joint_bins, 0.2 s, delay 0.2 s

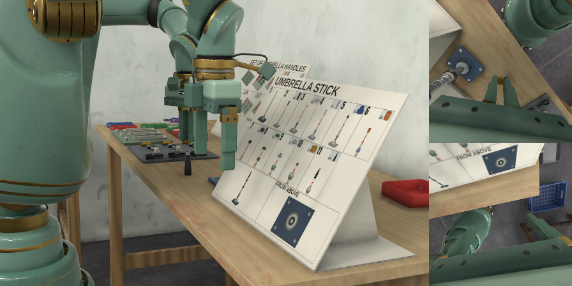R joints 12 130 -32 140 112 -49 46, 291 -407 161, 0 0 -100, 0 -100 0, 110. L joints 106 16 -110 113 -117 84 -72, 394 24 107, 0 -1 -100, -57 82 0, 14. Torso joints 254. Base. Camera -26 -1220 353, 36 91 -19, 93 -36 1

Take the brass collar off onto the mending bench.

128 128 128 128 128 128 128 255 117 125 121 121 119 121 132 20 128 128 128 128
